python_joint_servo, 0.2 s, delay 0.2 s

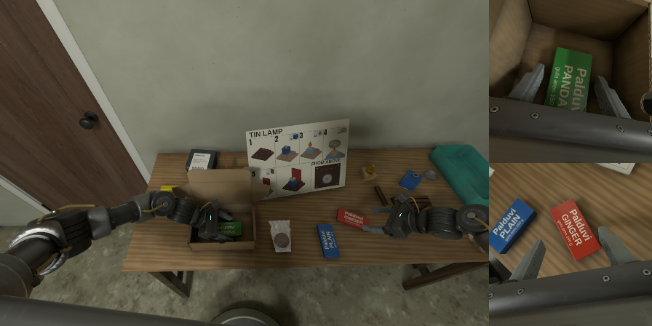R joints 24 51 -35 68 -53 7 -157, 520 -410 80, 37 54 -76, 83 -56 0, 79. L joints 35 32 -72 78 -37 0 -153, 454 101 23, 9 -70 -71, -99 -13 0, 75. Torso joints 919. Base. Head 6 50. Camera 127 8 810, 64 7 -77, 10 -99 0
right.servo_j([0.421, 0.885, -0.614, 1.185, -0.930, 0.120, -2.736])
right.gripper.move(0.079)
left.servo_j([0.611, 0.561, -1.261, 1.358, -0.643, 0.007, -2.676])
left.gripper.move(0.075)
torso.move(0.919)
base.move(0.000, 0.000, 0.000)
head.move(0.104, 0.874)

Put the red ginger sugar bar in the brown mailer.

right.servo_j([0.474, 0.811, -0.680, 1.073, -0.901, 0.128, -2.790])
right.gripper.move(0.082)
left.servo_j([0.611, 0.561, -1.261, 1.356, -0.644, 0.008, -2.676])
head.move(0.102, 0.874)
